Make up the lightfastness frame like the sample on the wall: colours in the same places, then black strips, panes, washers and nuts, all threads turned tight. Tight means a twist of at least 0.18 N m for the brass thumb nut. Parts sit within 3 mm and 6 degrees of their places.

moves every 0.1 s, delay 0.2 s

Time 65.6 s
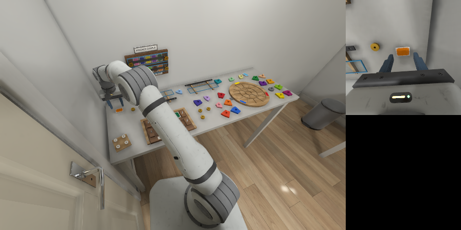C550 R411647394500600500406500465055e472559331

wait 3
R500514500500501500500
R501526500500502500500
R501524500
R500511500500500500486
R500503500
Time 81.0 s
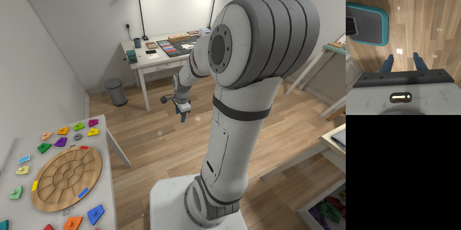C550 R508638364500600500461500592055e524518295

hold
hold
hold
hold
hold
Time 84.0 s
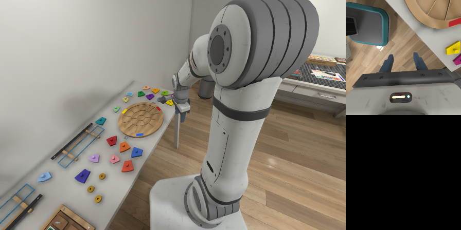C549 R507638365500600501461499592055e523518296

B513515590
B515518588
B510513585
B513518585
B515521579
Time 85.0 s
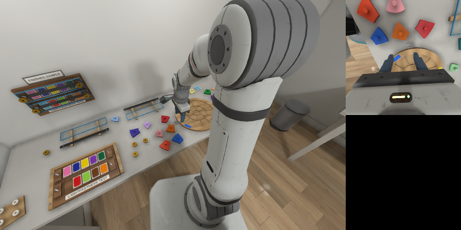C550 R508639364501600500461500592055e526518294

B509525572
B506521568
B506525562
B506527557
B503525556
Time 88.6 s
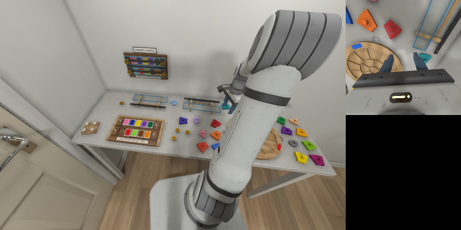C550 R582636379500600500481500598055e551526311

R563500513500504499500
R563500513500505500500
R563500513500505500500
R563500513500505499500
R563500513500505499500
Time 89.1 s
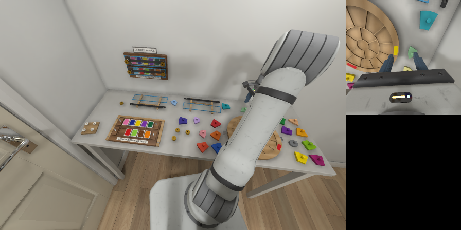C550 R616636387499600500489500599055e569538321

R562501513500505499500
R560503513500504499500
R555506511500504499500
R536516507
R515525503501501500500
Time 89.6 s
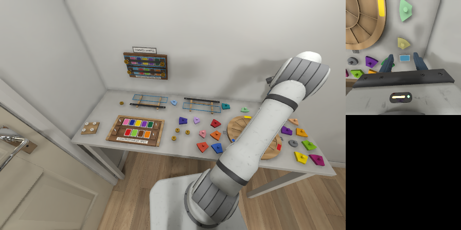C550 R650637393500600499498501600055e588559330

R502522502
R500515501
hold
R499502500
hold
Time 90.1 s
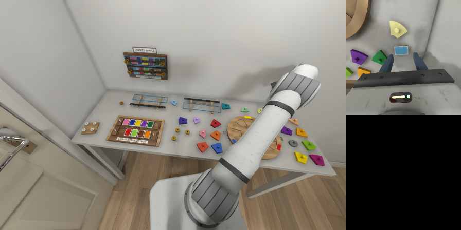C550 R656647395500600500499500600055e592566331

hold
hold
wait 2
R499510497500501500500
R498519494
R499518495
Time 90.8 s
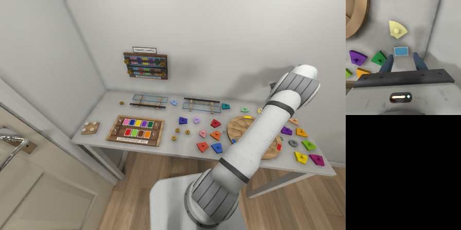C550 R656649394500600500500500600055e592566331

R500511498
R500509500
R500508500500500500486
R500504500
hold
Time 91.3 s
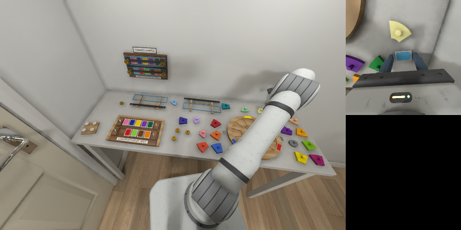C550 R656656393500600500500500600055e593567332

hold
R500500500
hold
R500500500500500500494
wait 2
R500493500
R500485500
R500471500
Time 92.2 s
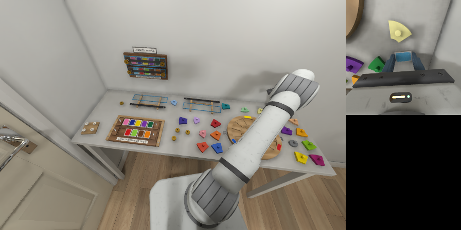C550 R656656393500600500500500600045e593567332

R497461499
R480461496500501500500
R462469493
R447482491
R441494489499501500500
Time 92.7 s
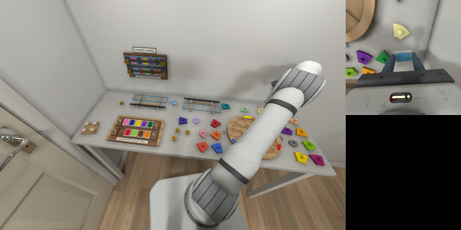C550 R650639392500600500501500600045e585554327

R438500488
R438500488500501501500
R438500488500501501500
R438500489500501501500
R438500489500501501500
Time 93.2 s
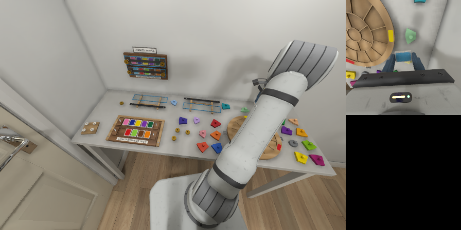C550 R618637386500600500503500600045e565535319

R438499488500501501500
R438499488500501501500
R438500489500501500500
R438500489500501500500
R438499489500501501500
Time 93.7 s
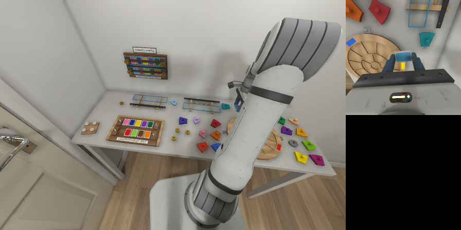C550 R584637380500600500504500600045e548525310

R438499489
R438500489500501501500
R437500489
R437500489500501501500
R438500489
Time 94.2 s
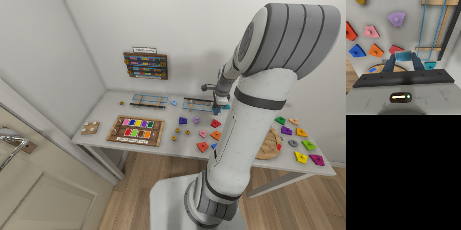C550 R551637373501600500506500600045e535520301

R438499489499501501500
R437499489500502501500
R437500489
R437500489
R437500489499501501500
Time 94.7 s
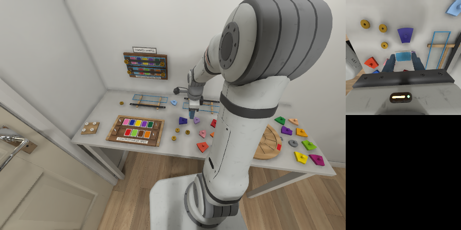C550 R517637367501600500509500600045e525518296

R437499489
R437499490500501501500
R437500490
R436500489500501501500
R436500489
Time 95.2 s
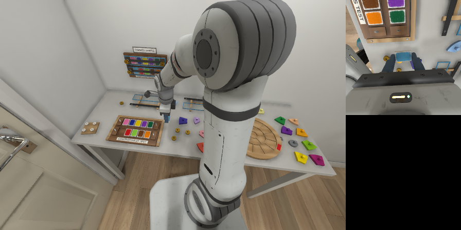C550 R484637361501600500510500599045e515520297

R436499490499501501500
R436500490499501501500
R436500489500501501500
R437500489500501501500
R440502490500501501500
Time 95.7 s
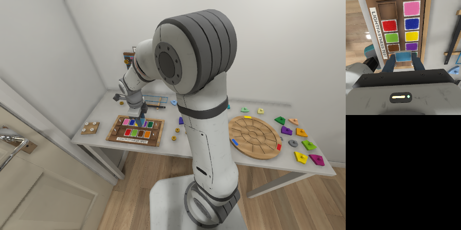C550 R450637354501600500512500599045e500524300

R454514493
R472525496
R488525499
R496518500
R499512500
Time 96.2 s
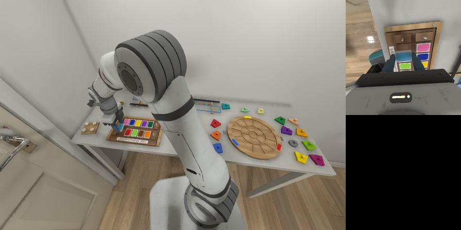C550 R427644350501600500513500599045e486531304

R500509501
hold
hold
hold
R500500500
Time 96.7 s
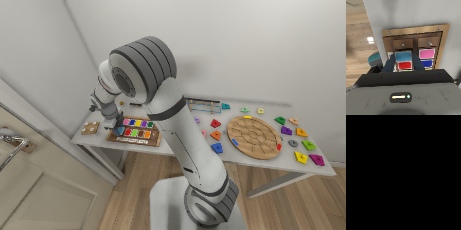C550 R427649350500600500513500599045e485533305

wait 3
R502503500
R503506501500501500500
R503508501
R501508500
hold
R500501500
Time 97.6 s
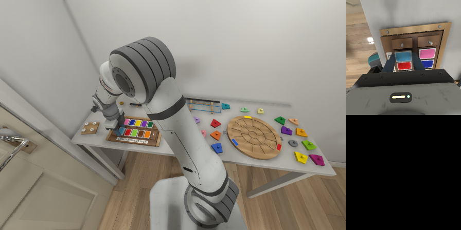C550 R428651351500600500514500599045e484534306

hold
hold
hold
R500501500500500500510
hold
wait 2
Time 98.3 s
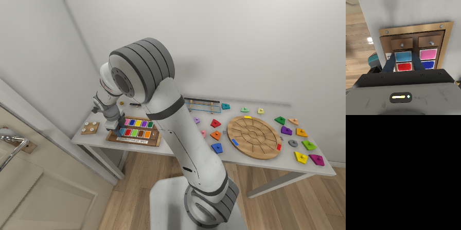C550 R428652351500600500514500599054e484534307

hold
hold
R500493500
R500485500
R502473501
R506465503
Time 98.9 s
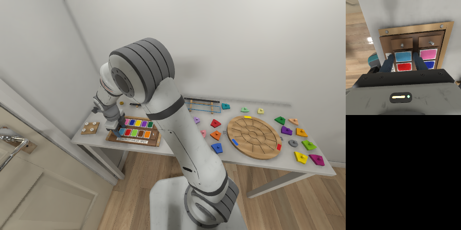C550 R428650351500600500514500599055e485533305

R522469513
R539480524501500500481
R549491531
R552497532502500499500
R552500533502500499500
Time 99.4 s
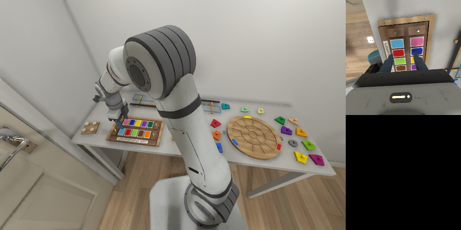C550 R439637358500600501514499599055e497527304

R552500533502500499500
R553500533502500499500
R553500532502500499500
R553501532
R552501533502500499500
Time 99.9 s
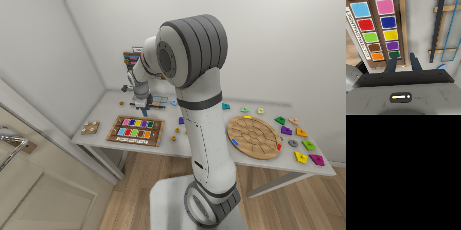C550 R468636375500600504514496599036e508525308

R552500533
R552499532502500499500
R553500533502501499500
R553500533502501499500
R552500533502500499500
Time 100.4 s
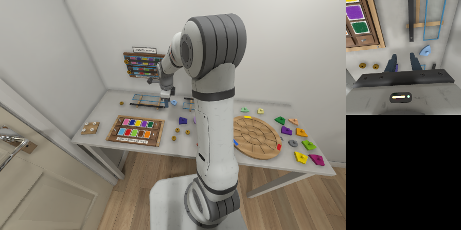C550 R496637393501600506514494599036e518527316

R552500532
R552500532502500500500
R550501531
R540510525502500499500
R528519517
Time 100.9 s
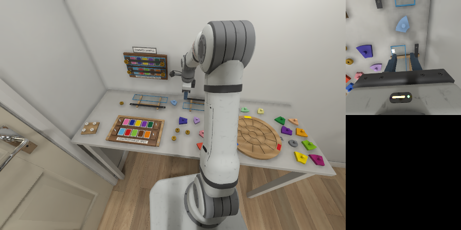C550 R524637410501600509515491599036e528532326

R514521509
R504518503
R500513500
R499509499
hold
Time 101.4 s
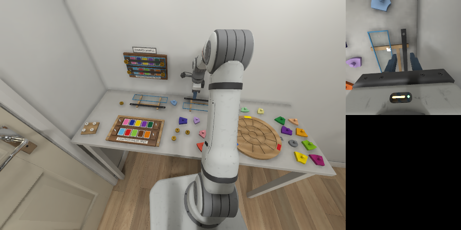C550 R534646416501599510514490598036e531537333

hold
hold
R500500500
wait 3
R503511501500501500500
R505520501500502500500
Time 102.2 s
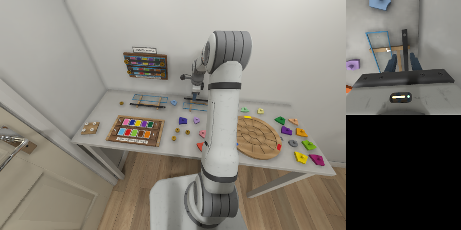C550 R534647416502599510514490598036e531537333

R504519501
R501510500
hold
hold
R500499500500500500474
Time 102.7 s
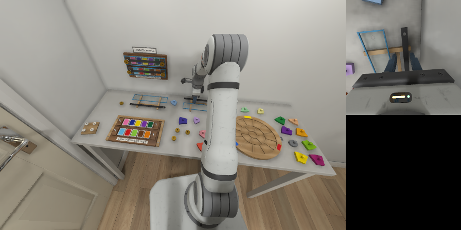C550 R536655417502599510516490598036e532540337

hold
R500500500
hold
hold
hold
hold
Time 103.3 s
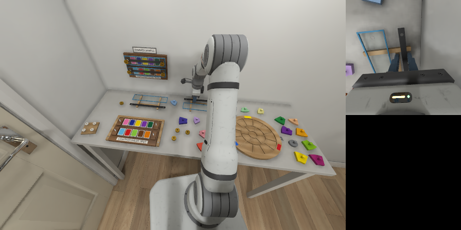C550 R535655417502599510516490598015e532540337

hold
R500494500500500500495
R500486500
R500472499
R497463498
R483464489
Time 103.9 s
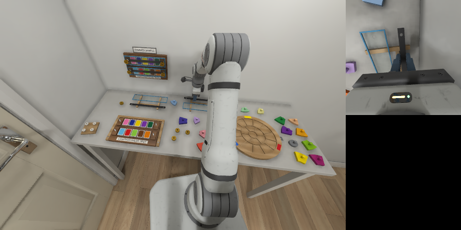C550 R535648417502599510516490598014e532538334

R467473478499500500500
R455485470498499500500
R450495467
R448500467498500501500
R448500466498500501500
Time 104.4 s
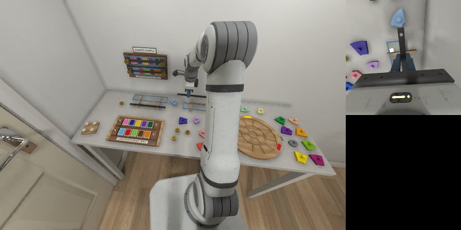C550 R518637405502600509515491598014e524529321

R449500466498499501500
R449500466498499501500
R449500466
R449500466498500501500
R448500466498500501500
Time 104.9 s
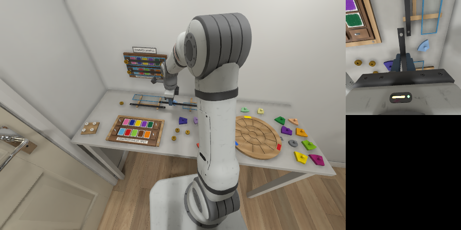C550 R490637387501600506515494599014e515525311

R448500467498500501500
R448500466498499501500
R449500466498499501500
R449500466498500501500
R448500467498500501500
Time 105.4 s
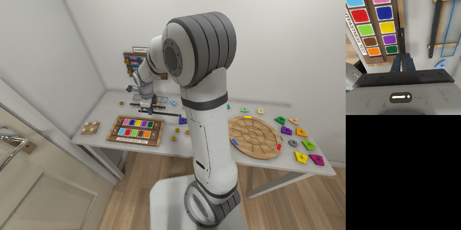C550 R462637369501600503514496599014e506524305

R448500467498499501500
R451502468498499501500
R462509475
R474516483499500500500
R487517492
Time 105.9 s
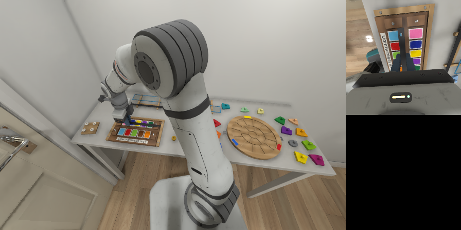C550 R437638352500600501513499599014e495527301

R496514498
R501511500
R501508501
R500504500
R500501500
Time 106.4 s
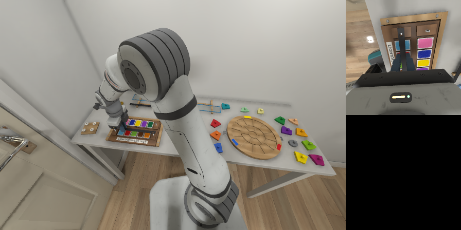C550 R434645350500600500513500599014e490529303

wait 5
R500501500
R500502500500499499500
R500504500
R500506500
R500508500
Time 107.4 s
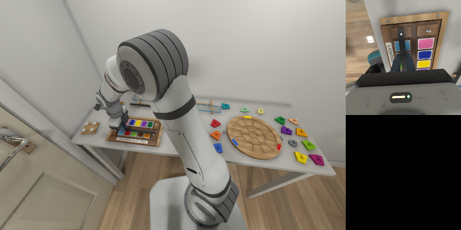C550 R433646350501600500513500599014e489530304

R500508500
R500508500
R501508500
R500505500
R500502500
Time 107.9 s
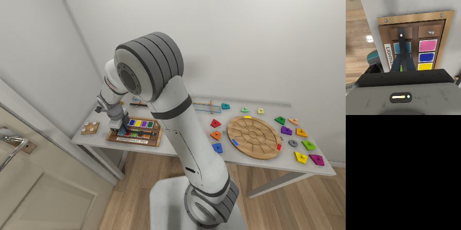C550 R433651350501600500513500599014e487531305

hold
hold
hold
R500501500500500500510
hold
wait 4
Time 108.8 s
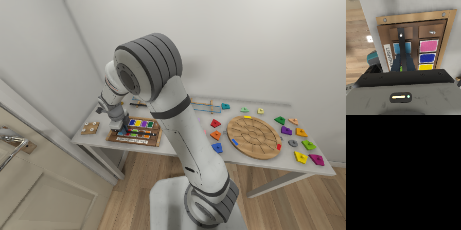C550 R433651350501600500513500599017e487532305

hold
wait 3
R500495499
R500486500
R501474508
R503467519500500500504
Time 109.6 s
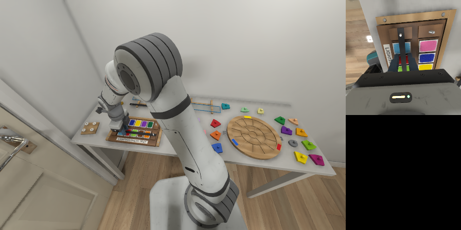C550 R434650350501600500513500599024e488531304

R506476538
R509491554
R511500563
R511500564
R511499563
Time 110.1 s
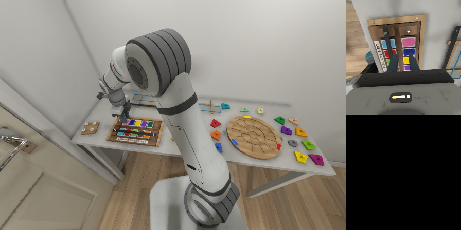C550 R437639368501600500513500599028e491533313

R510501562
R509504556501500501500
R508508546
R504513527
R501517509
